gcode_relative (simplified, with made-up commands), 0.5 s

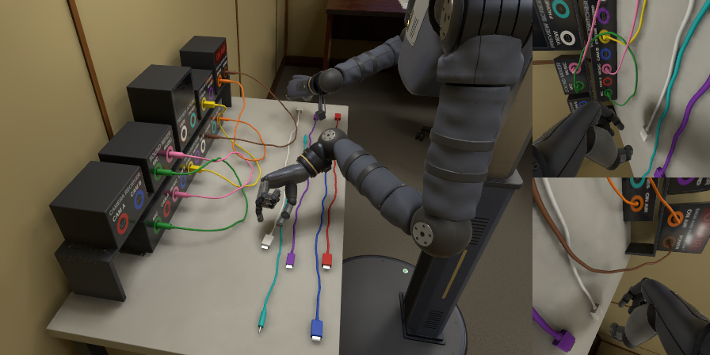R 382 -413 60, 0 -78 -63, 100 0 0, 18, tips 15 24 124, 15 70 125, 6 44 74, -10 40 66, -22 39 59. L 375 206 61, 10 77 -63, -99 13 0, 17, tips 15 -24 124, 15 -69 125, 7 -43 74, -10 -40 66, -21 -39 60. Base. Camera 266 829 673, 15 -78 -61, -98 -18 0

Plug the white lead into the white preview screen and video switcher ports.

T1 G91 G1 X-0.3 Y0.4 Z-24.0 A0.0 B0.0 C0.0 S17.8
T2 G91 G1 X2.1 Y-0.4 Z-24.4 A0.1 B-0.4 C-0.5 S9.1
T2 M100 (thumb) 1.0 -8.0 -1.2
T2 M100 (index) 1.3 7.6 -1.7
T2 M100 (middle) 0.1 -0.1 -1.0
T2 M100 (ring) 0.1 0.0 -1.0
